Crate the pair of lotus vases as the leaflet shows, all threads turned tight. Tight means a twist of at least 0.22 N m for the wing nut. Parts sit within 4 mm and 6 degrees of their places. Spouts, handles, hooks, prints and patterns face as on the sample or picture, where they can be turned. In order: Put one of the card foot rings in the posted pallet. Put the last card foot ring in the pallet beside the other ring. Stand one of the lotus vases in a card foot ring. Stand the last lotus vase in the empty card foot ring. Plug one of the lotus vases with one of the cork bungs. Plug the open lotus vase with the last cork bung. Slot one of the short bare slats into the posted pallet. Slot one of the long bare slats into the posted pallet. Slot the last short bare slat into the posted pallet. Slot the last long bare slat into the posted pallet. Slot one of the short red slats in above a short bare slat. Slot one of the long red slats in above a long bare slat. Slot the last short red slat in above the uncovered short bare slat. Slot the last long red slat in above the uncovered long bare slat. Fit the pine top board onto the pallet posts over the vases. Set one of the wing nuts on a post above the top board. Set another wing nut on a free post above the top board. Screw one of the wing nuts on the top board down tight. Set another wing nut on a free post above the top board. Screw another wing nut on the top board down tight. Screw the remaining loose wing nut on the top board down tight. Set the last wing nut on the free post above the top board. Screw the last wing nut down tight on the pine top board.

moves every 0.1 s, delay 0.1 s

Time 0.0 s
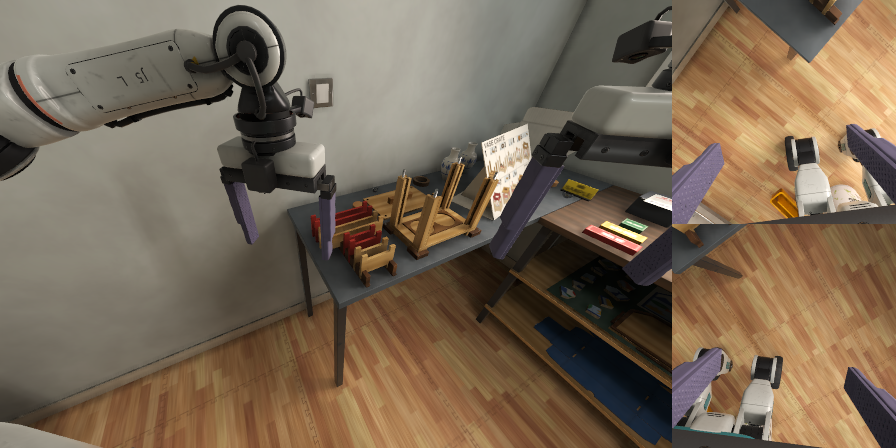C538 R563549295500600500596500472128e609495237 L476567320500600500596500472128e404515307 E516538

hold
R500497500 L500497500
R500490500e500491500 L500490500e500491500
R500482500e500482500 L500482500e500482500
R500477500e500478500 L500477500e500478500
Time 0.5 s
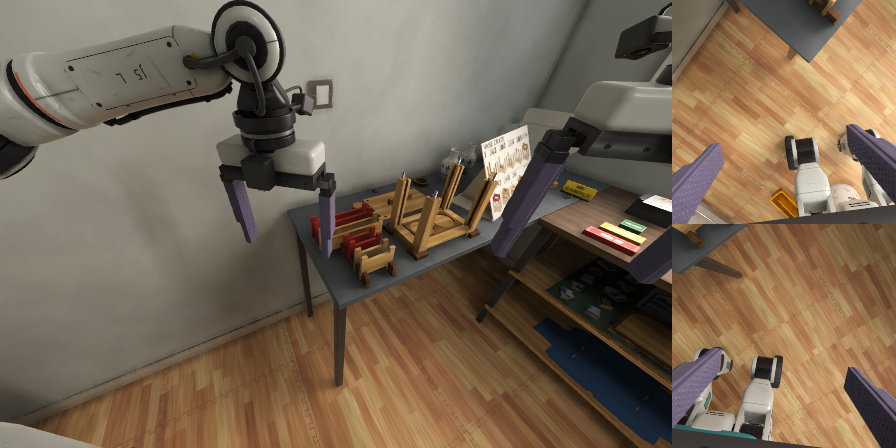C538 R563548295500600500596500472128e609495237 L476566320500600500596500472128e404514306 E516538

R500477500e499478500 L500477500e500478500
R500479500e500479500 L500479500e500479500
R500484500e501481500 L500484500e499481500
Re501489500 Le499489500
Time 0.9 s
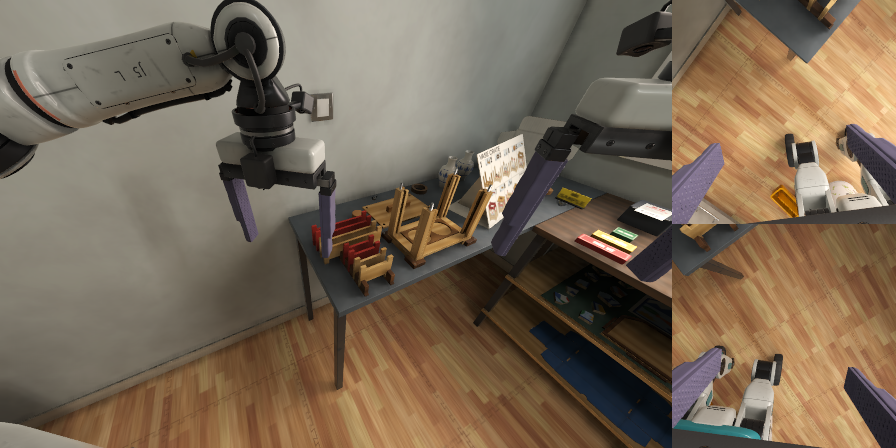C538 R563548295500600500596500472128e609495237 L476566321500600500596500472128e404514307 E516538

R500499500 L500499500
hold
L500499500
hold
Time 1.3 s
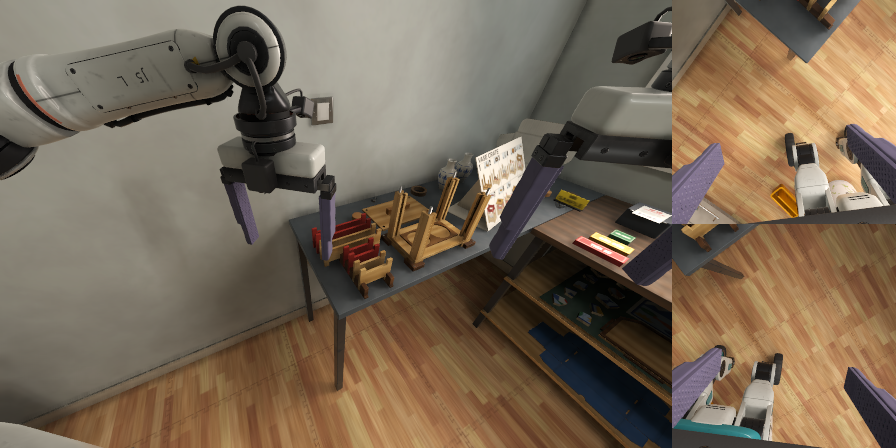C538 R563549295500600500596500472128e609495237 L476567320500600500596500472128e404514307 E516538

hold
B503500496
B508500487
B515500477
B521499467
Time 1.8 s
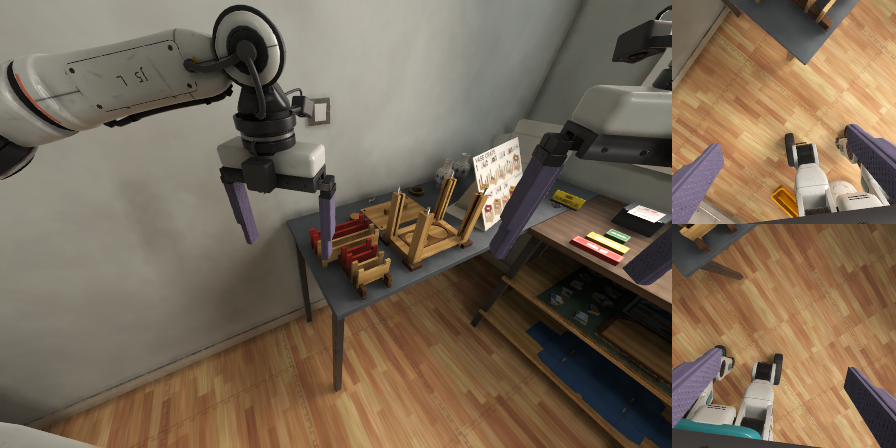C538 R563549295500600500596500472128e610495237 L476567321500600500596500472128e405514309 E516538

B527499458
R502501500 L502500501 B532499450
B537498443
R501500500 B541497437
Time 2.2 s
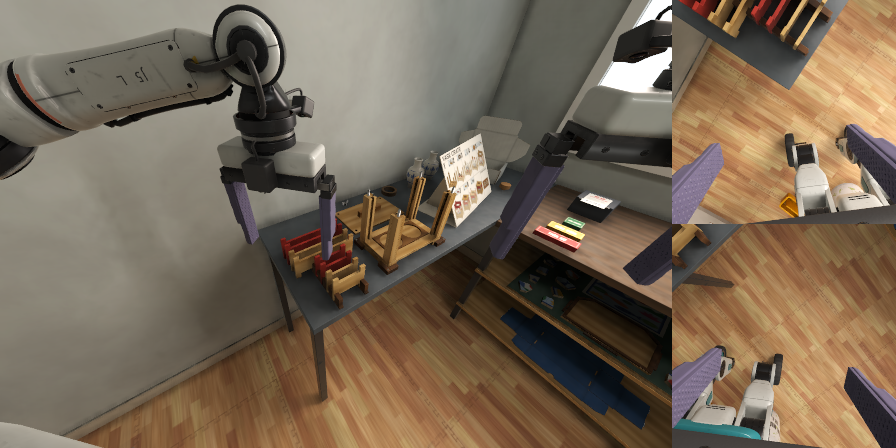C538 R563549294500600500596500472128e611495236 L476567321500600500596500472128e407514311 E516538

B544497431
B547497426
B549497423
L501500500 B551496422
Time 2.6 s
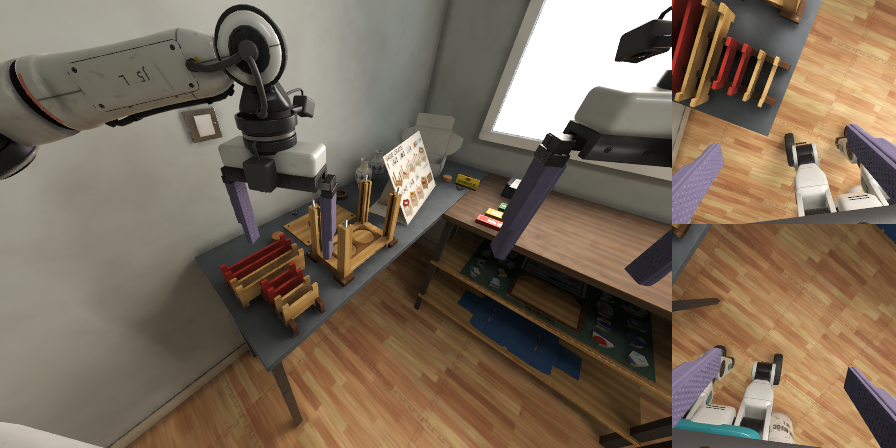C538 R563549294500600500596500472128e611495236 L476567321500600500596500472128e408514312 E516538

B551496421
B550496422
B549497423
B547497426
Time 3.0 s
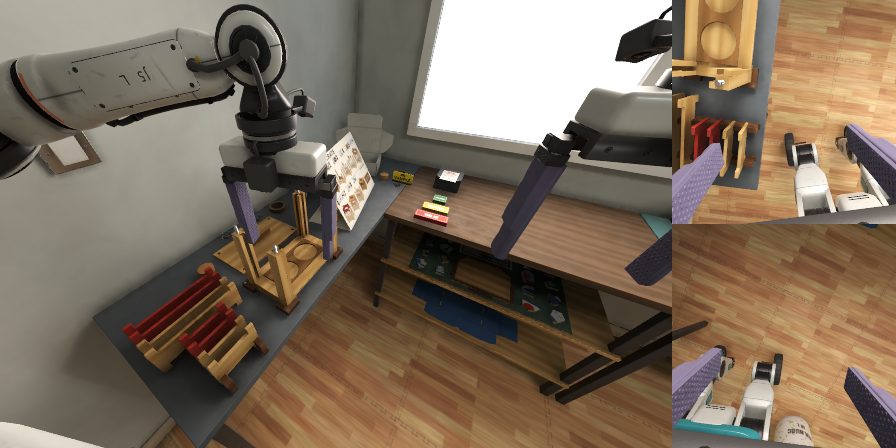C538 R563549294500600500596500472128e611495235 L476567321500600500596500472128e408514312 E516538

B544497431
B541497437
B537498443
B532499450
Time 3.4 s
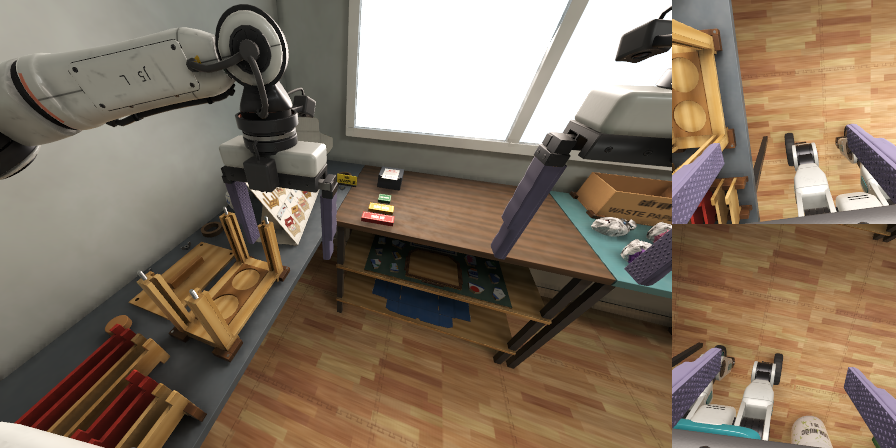C538 R563549294500600500596500472128e610495236 L476567320500600500596500472128e406514310 E516538

L499500499 B526499458
B521499467
B515499476
R499500500 B509500486
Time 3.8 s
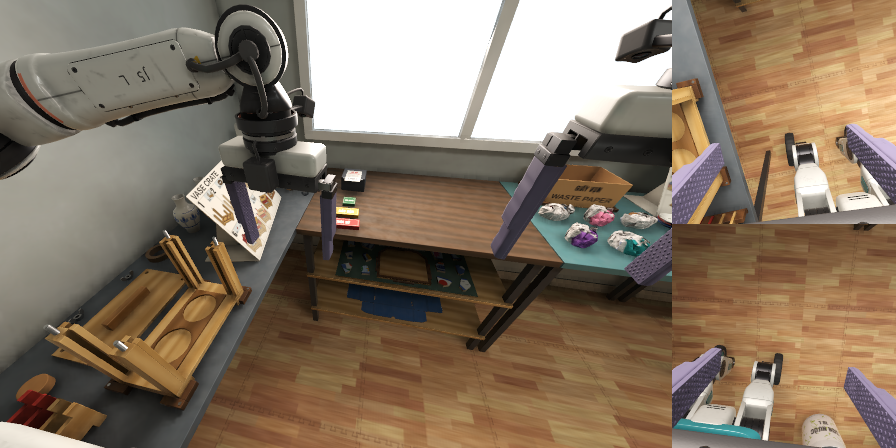C538 R563549294500600500596500472128e610495236 L476567320500600500596500472128e405514308 E516538

L498500499 B504500496
B506500505
L499499500 B515501513
B527501521
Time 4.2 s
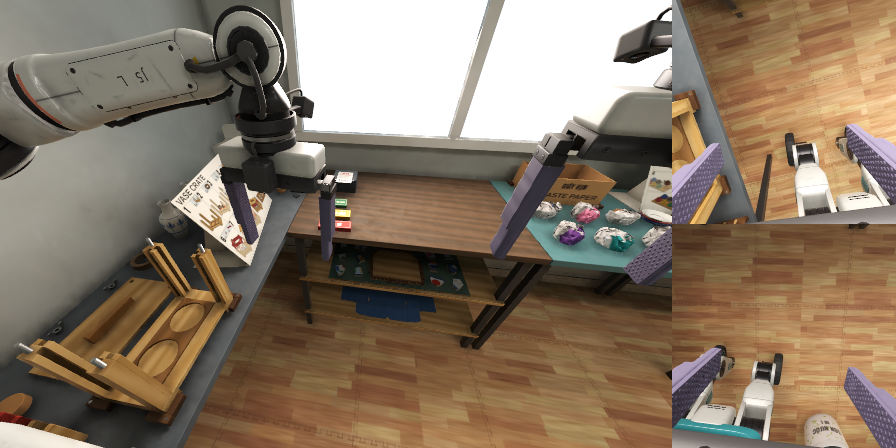C538 R563549295500600500596500472128e610495239 L476567321500600500596500472128e403514308 E516538

R500501504 B537501528
B545501535
L499501500 B551502540
R499500501 B557502545
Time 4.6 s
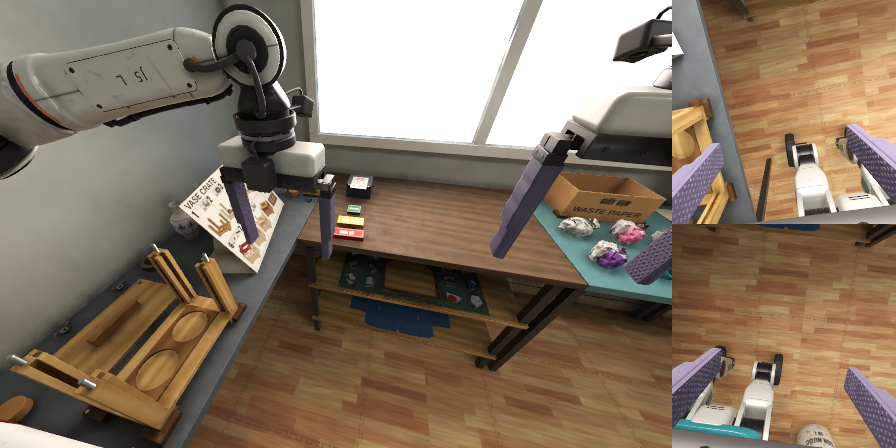C538 R563549295500600500596500472128e609495242 L476566321500600500596500472128e402514308 E516538

B562503549
B565503552
B567503553
B567503552
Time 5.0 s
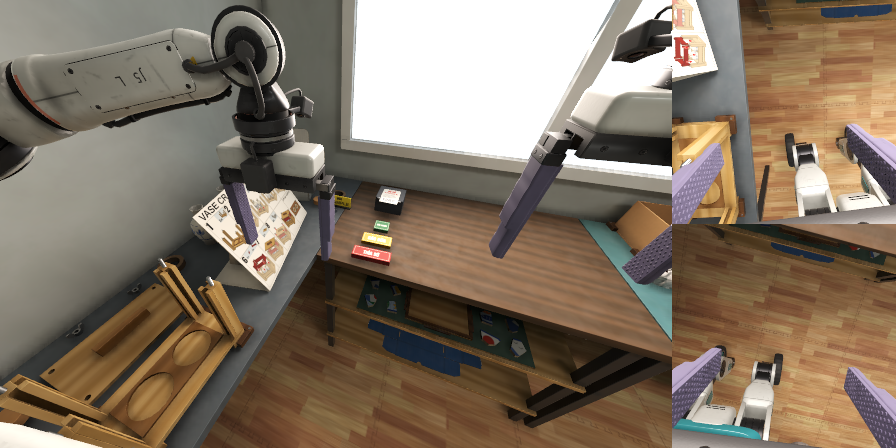C538 R563549295500600500596500472128e609495243 L476567320500600500596500472128e402514308 E516538

B565503551
B562503549
B557503546
B552502541
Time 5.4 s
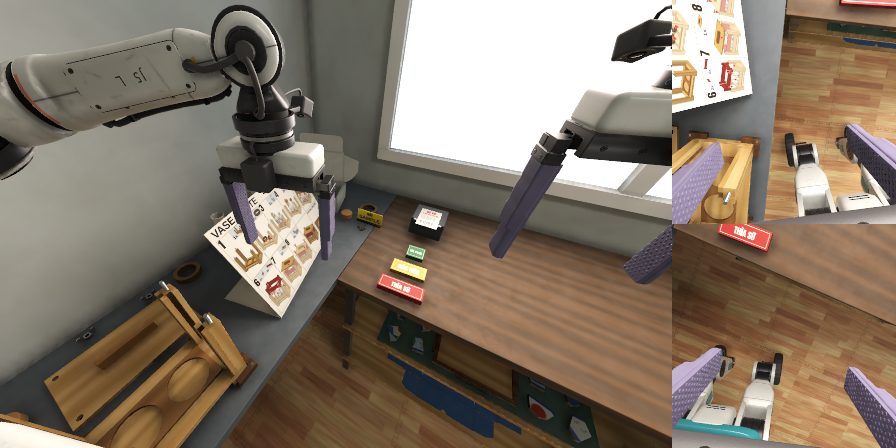C538 R563549295500600500596500472128e609495242 L476567320500600500596500472128e402514308 E516538

B545502536
R500500499 B536501529
L500499499 B527501522
B518500514
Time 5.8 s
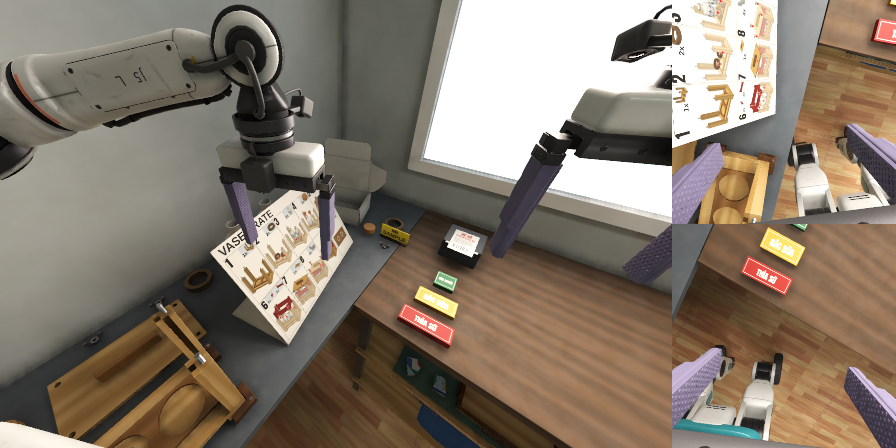C538 R563549295500600500596500472128e609495239 L476567320500600500596500472128e403514306 E516538

R501499498 L501499499 B508500507
B502500504
B500500509
B501500517
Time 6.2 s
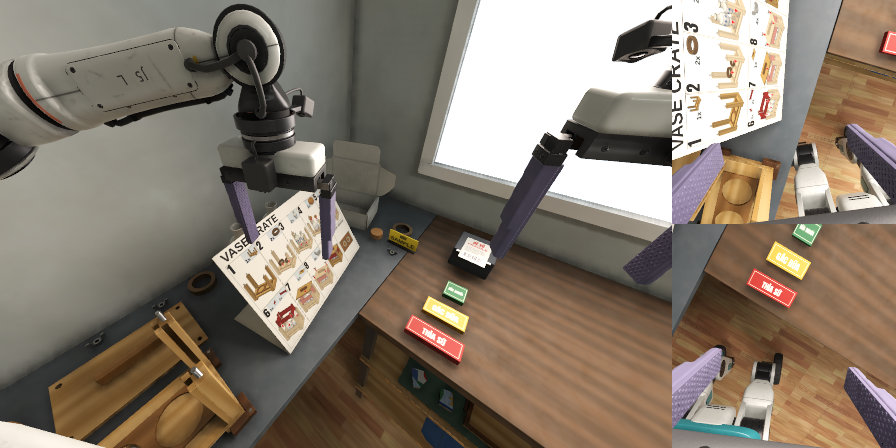C538 R563549295500600500596500472128e609495238 L476567321500600500596500472128e403514306 E516538

B503500526
R499501501 L499500500 B504500533
L499500500 B505500541
R499500500 L499500500 B506500548
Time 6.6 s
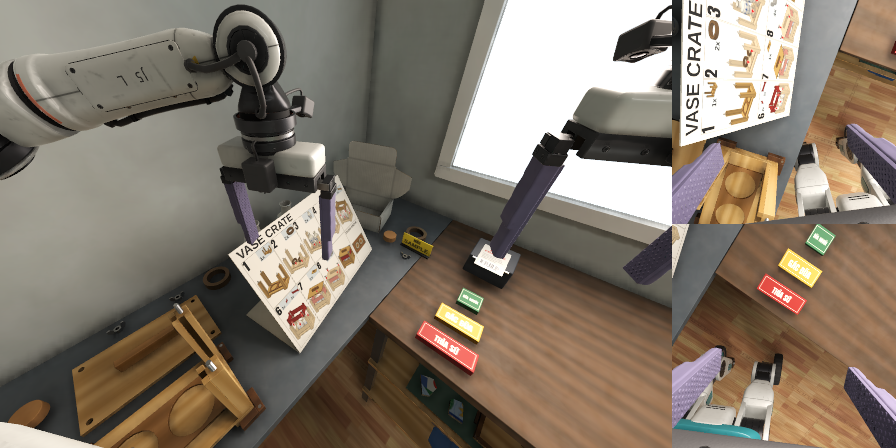C538 R563549295500600500596500472128e609495239 L476567320500600500596500472128e402514305 E516538

B506500554
B506500559
B507501564
B508501569
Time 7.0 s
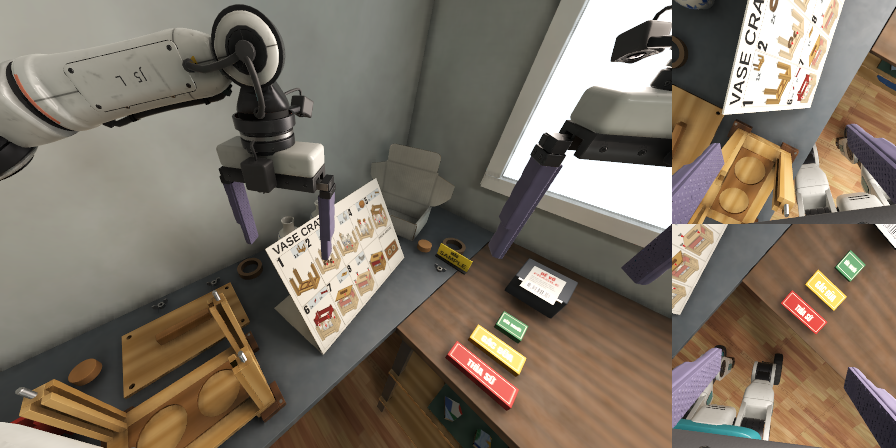C538 R563549295500600500596500472128e608495241 L476567320500600500596500472128e401514305 E516538

R499500501 L499500500 B508500574
B508500577
B508501579
B508501580
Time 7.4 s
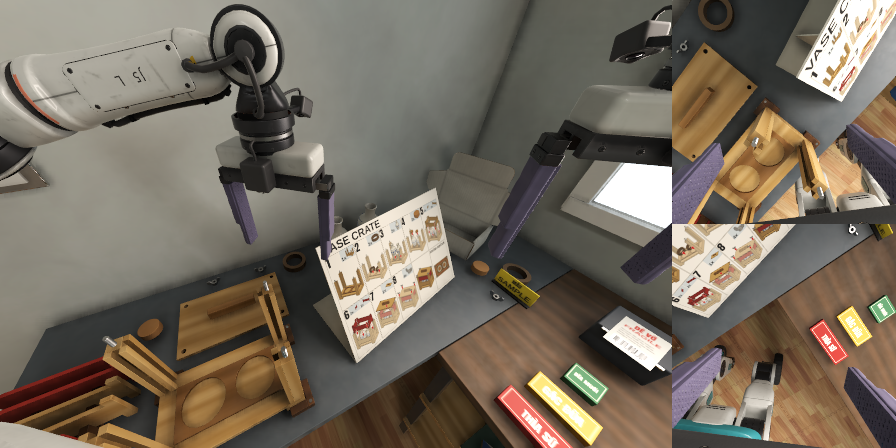C538 R562549295500600500596500472128e608495241 L475567320500600500596500472128e400514304 E516538

B508501581
B509501581
B509500581
B508500580
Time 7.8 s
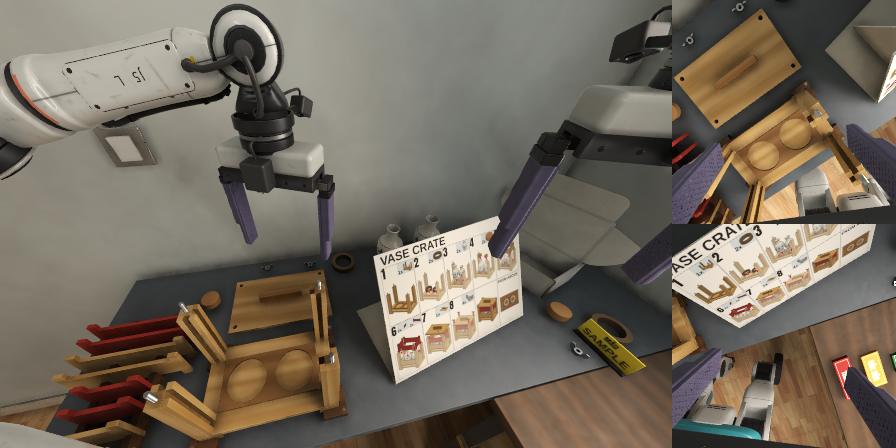C538 R562549295500600500596500472128e608495241 L475567320500600500596500472128e400514304 E516538

B508501577
B508501573
B507500570
B507500566
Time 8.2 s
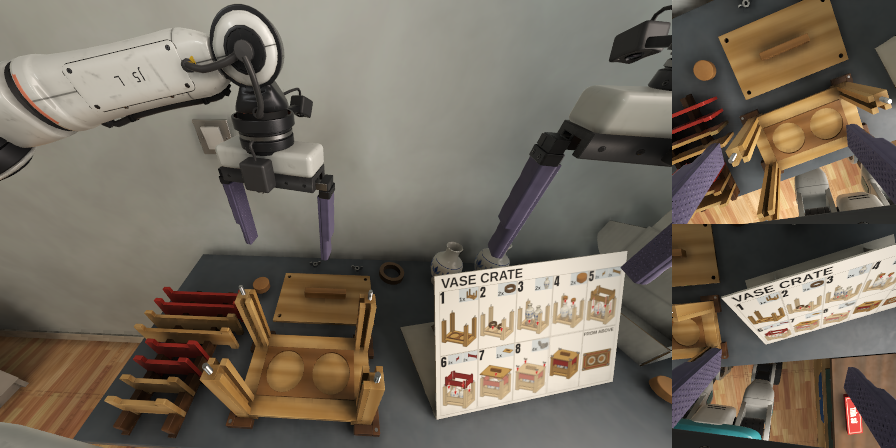C538 R562549295500600500596500472128e608495241 L475567320500600500596500472128e401514304 E516538

B507500560
B506501554
B505501548
L500500500 B504500542
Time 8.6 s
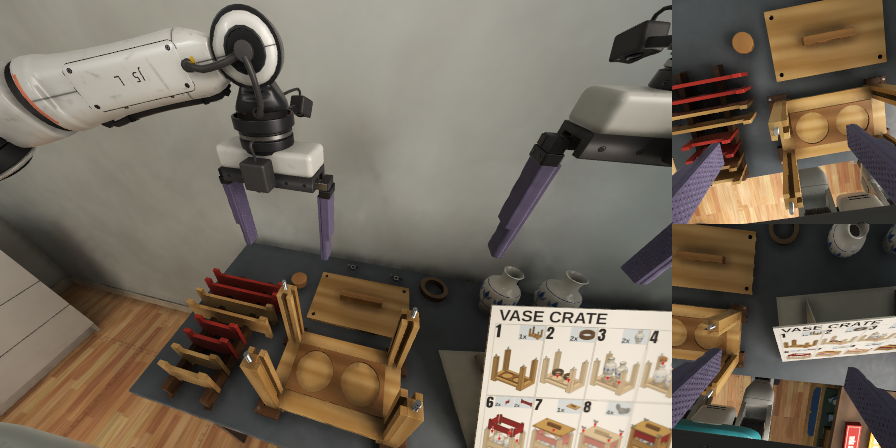C538 R562549295500600500596500472128e608495239 L475567320500600500596500472128e401514305 E516538

R501500499 B503500535
B503500527
L501500500 B502500519
B501500511
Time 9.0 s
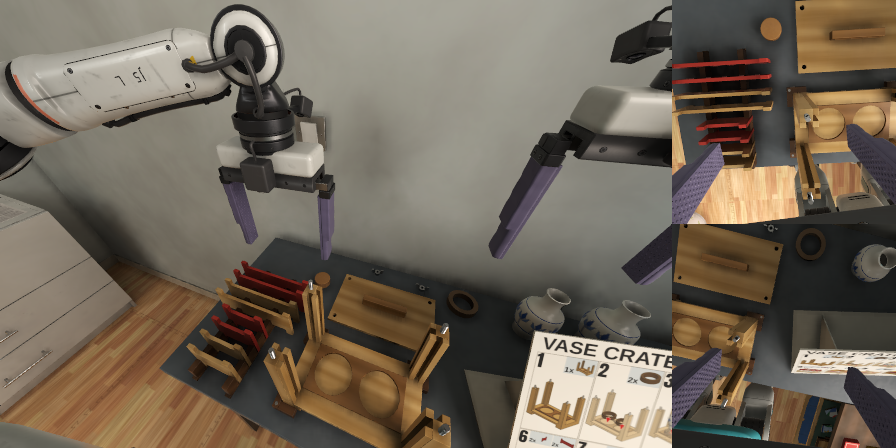C538 R563549295500600500596500472128e609495238 L476567320500600500596500472128e403514306 E516538

R501500499
hold
L501500500
hold
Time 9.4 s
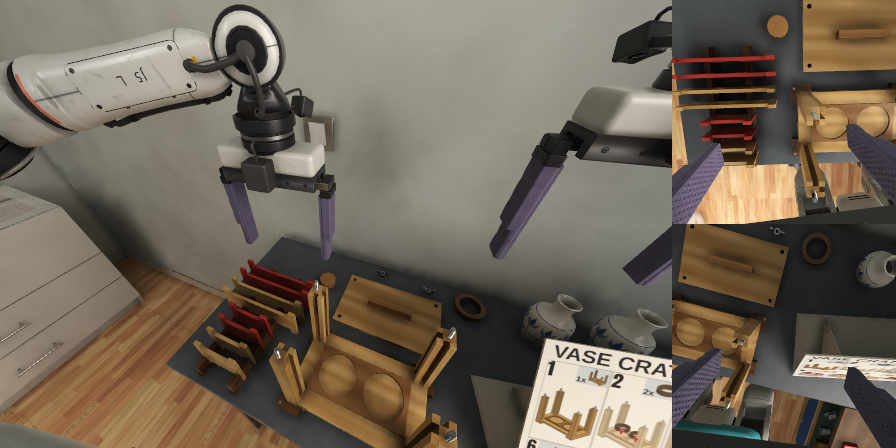C538 R563549295500600500596500472128e609495237 L476567320500600500596500472128e403514307 E516538

hold
hold
E488504
E462511
E433519
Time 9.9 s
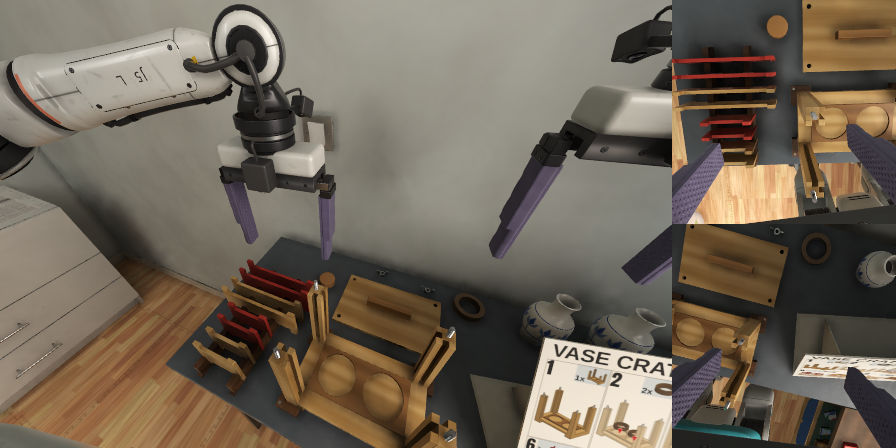C538 R561549296500600500597500474128e609495240 L473566320500600500597500475128e402514304 E514539

E416524
E421523
E446516
hold
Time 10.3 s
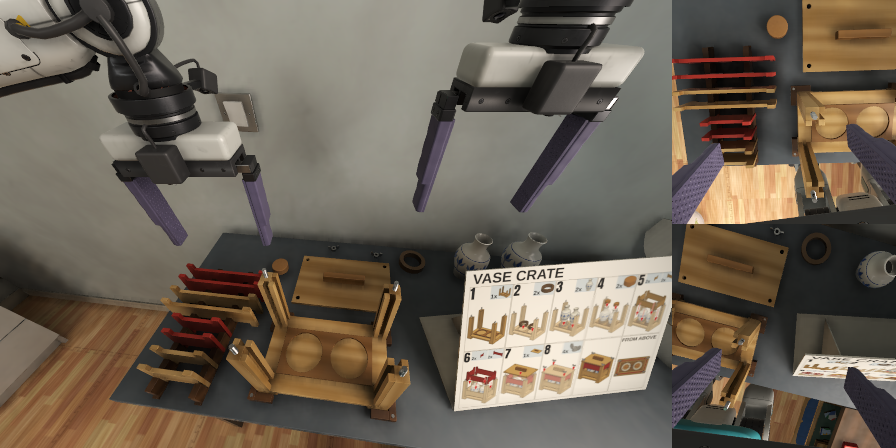C544 R536547315500600500600500507128e599493277 L445564309500600500600500507128e382512271 E496544

hold
hold
hold
hold
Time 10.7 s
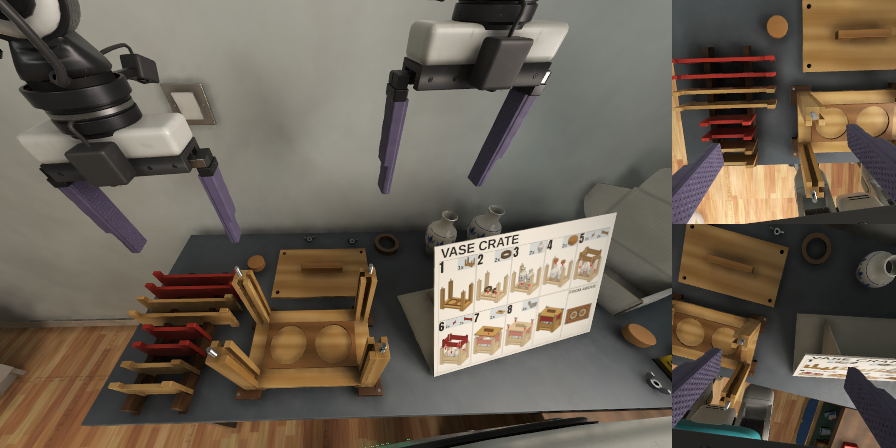C545 R530546317500600500599500513128e596492284 L440564306500600500599500513128e380512264 E492545

hold
E498500
E484501
E457504
E431506
E420507
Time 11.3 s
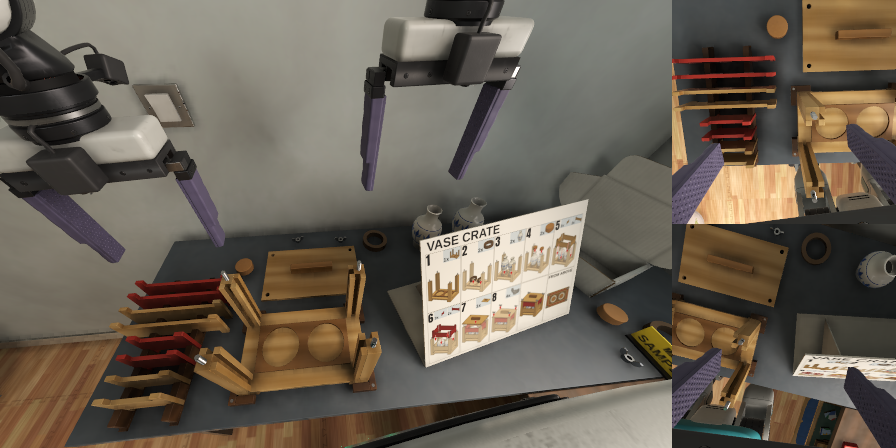C546 R517546322500600500596500527128e587492298 L430564297500600500596500528128e376512247 E484546

E432506
hold
hold
hold
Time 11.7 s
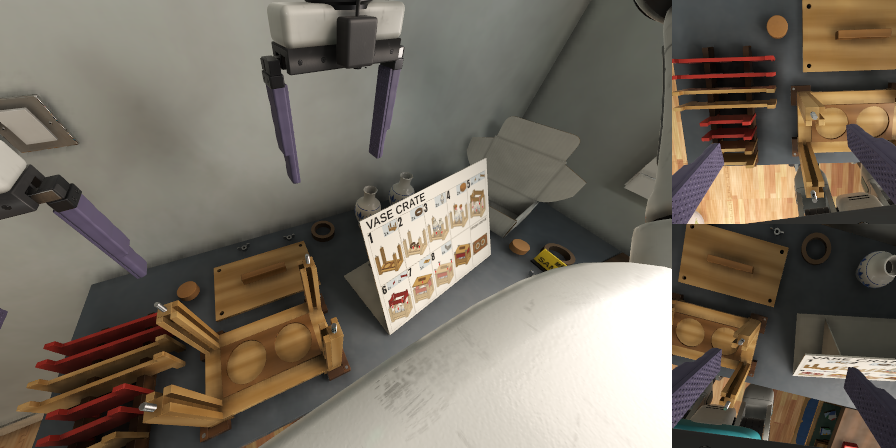C547 R495546324500600500587500549128e569492317 L416563281500600500587500549128e375511219 E470547

hold
hold
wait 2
R512506502500497500472
R525512504500494499500
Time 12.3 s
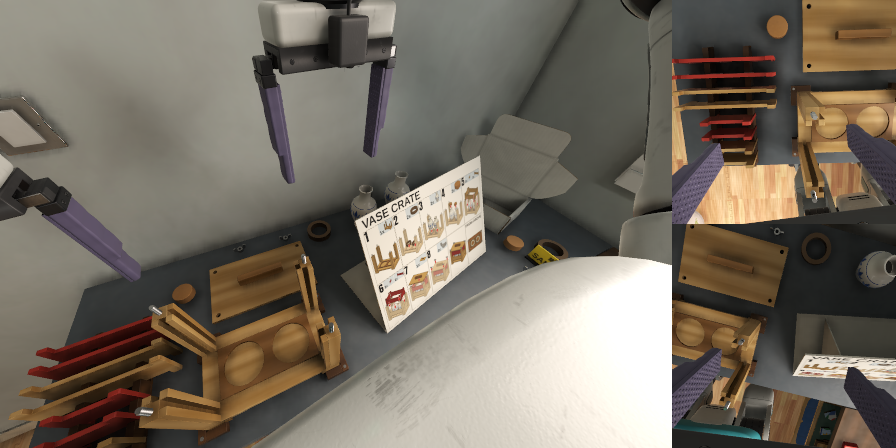C547 R495546325500600500587500550128e571493318 L416563280500600500587500549128e375511219 E470547

R536517506499492499500
R543520507499490498500
R546522508499489498500e538523494
R547522508500489498500
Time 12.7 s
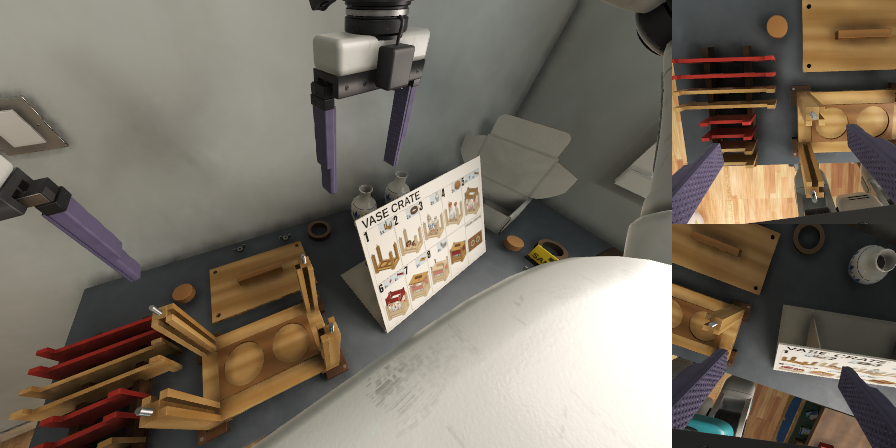C547 R512554327502600499579499561100e586502317 L416563280500600500587500549128e375511218 E470547

R548522508500489498500
R548523508499488497500
R547523508499488497500
R547522509500489497500
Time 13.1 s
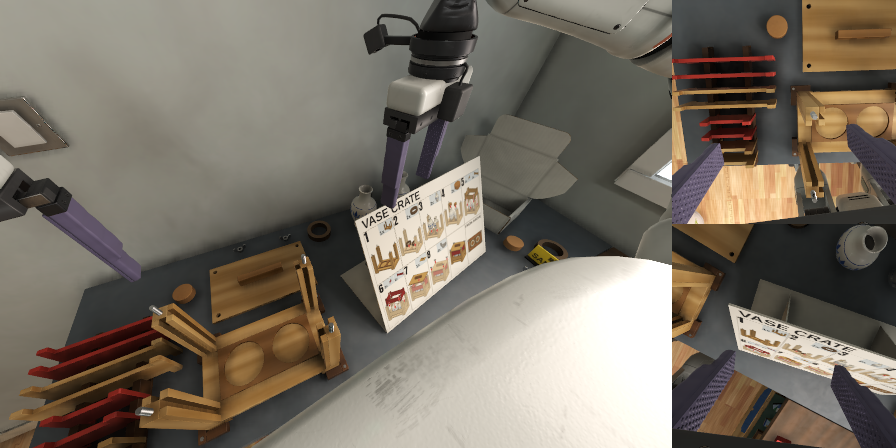C547 R533564331504600499567498574100e602516310 L416564280500600500587500549128e375511218 E470547

R548522509500489498500
R548522508499489498500
R547522508499489497500
R547522508500488497500
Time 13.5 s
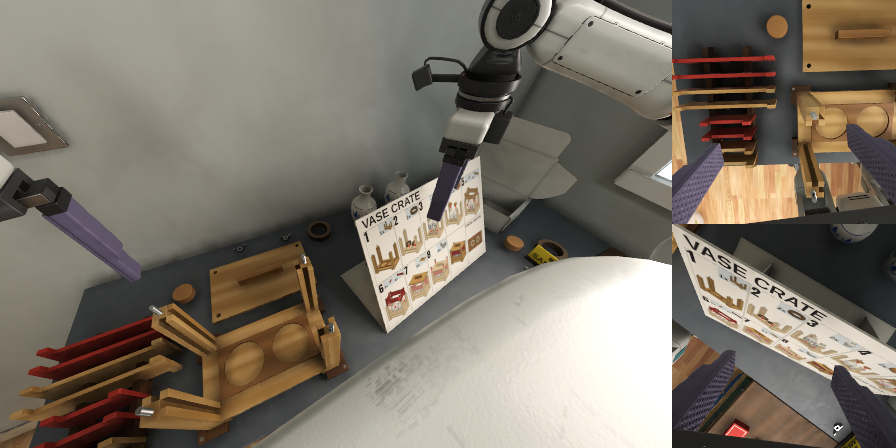C547 R554574334507600499553497585100e614530300 L416564280500600500587500549128e375511218 E470547

R547522509500488498500
R548522509500489498500e514527473
R547523509500489497500
R547522509500488497500
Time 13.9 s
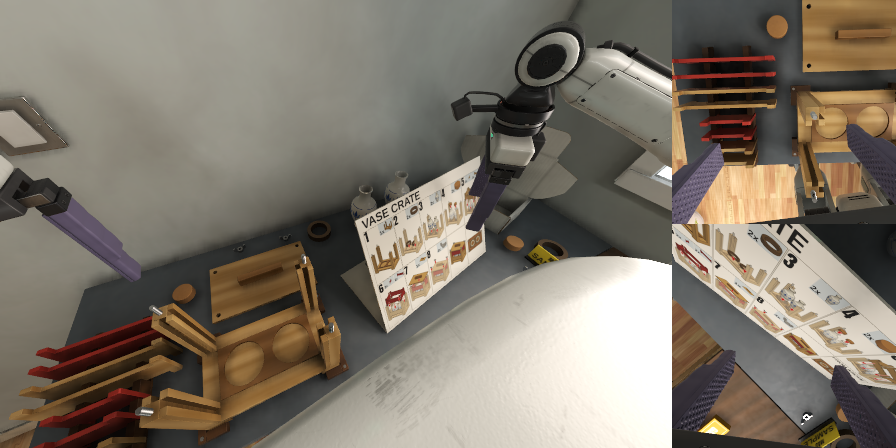C547 R575584338509600500538497593100e621542288 L416563280500600500587500550128e375511218 E470547

R547522509500488498500e510507473
R547522509500489498500e510495474
R548522509500489497500e508493478
R548521510500488498500e506499480
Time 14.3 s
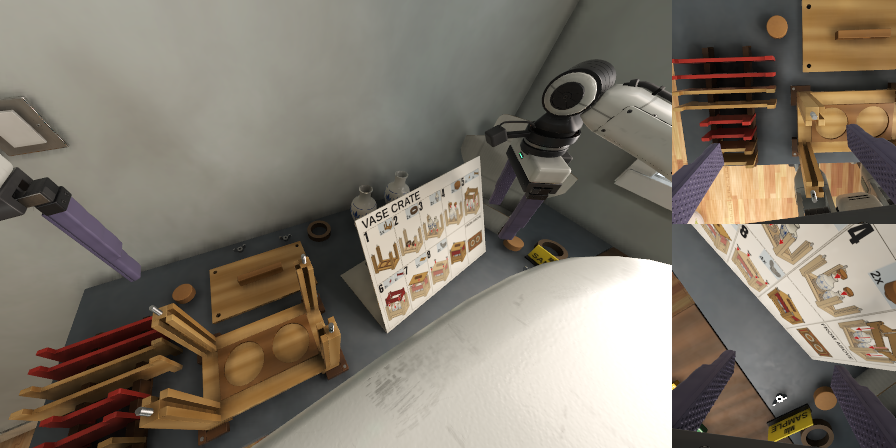C547 R596594341512599500521497598100e625543276 L416563280500600500587500549128e375511219 E470547

R547521510500488498500e504502484
R547523510500488498500e503502487
R547523510500488498500e502502490
R547522510501489498500e501502494
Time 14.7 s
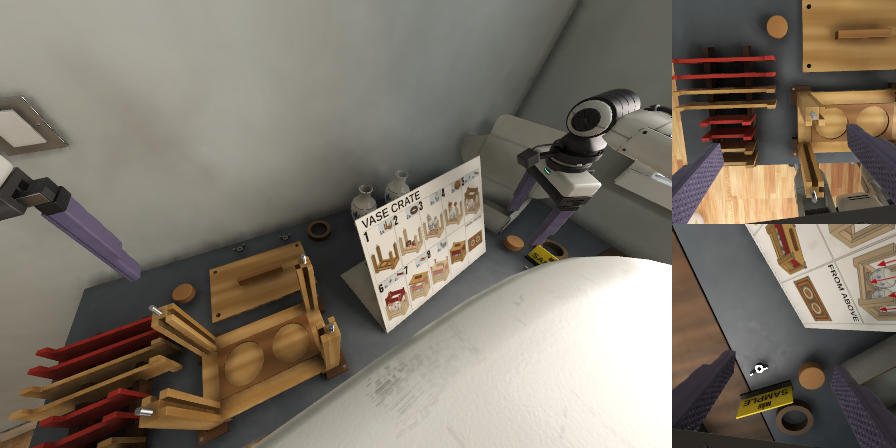C547 R617604345514599502503498600100e626544271 L416563280500600500587500549128e375511219 E470547

R546522509501489498500e501499496
R547522510500488497500e500498500
R547522511500488497500e499499506
R546522511500488498500e498499509
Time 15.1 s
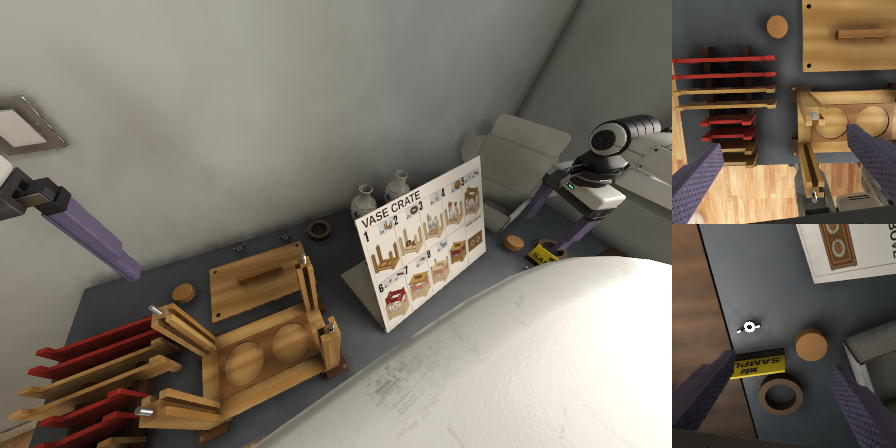C547 R638614348517599504485499599100e626543271 L416563280500600500587500549128e375511219 E470547

R546523510500488498500e497499514
R544523511501489498500e495500516
R535526509501490498500
R523529508501490498500
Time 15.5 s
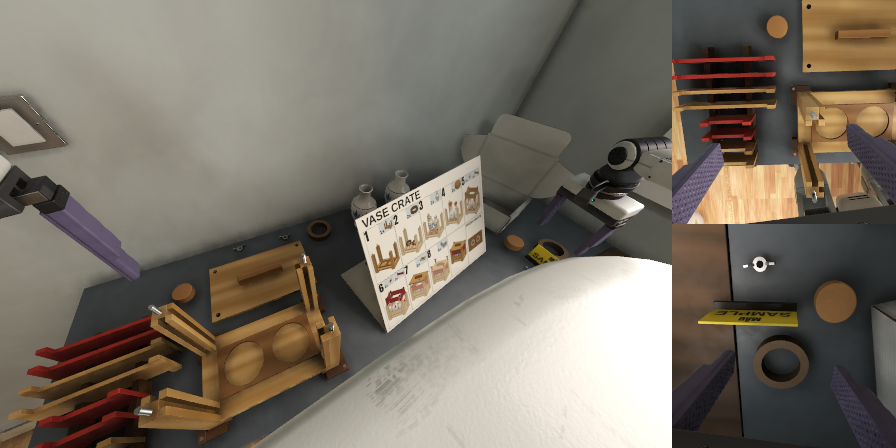C547 R658625352518598506469500595100e624543278 L416564280500600500587500549128e375511218 E470547

R512526506501493498500
R503519504501497499500
R500510502
R499503501
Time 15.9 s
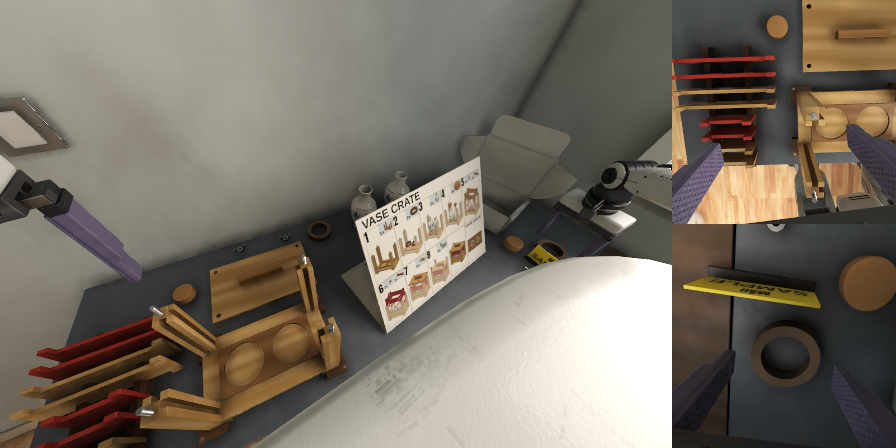C547 R663635353519598508461501592100e623543283 L416564280500600500587500549128e375511218 E470547

R499500501
hold
R500501500
R499506501
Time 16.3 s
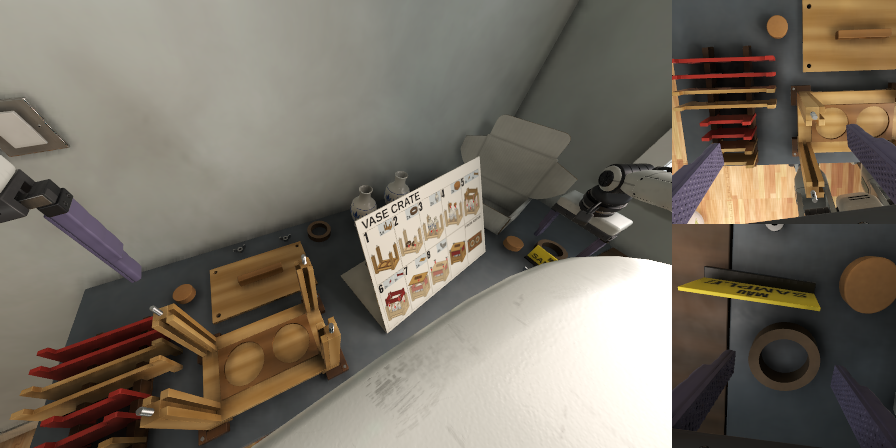C547 R663635353519598508461500592100e623543283 L416564280500600500587500550128e375511218 E470547

R499510501
R500511501
R501510500e497495507
hold
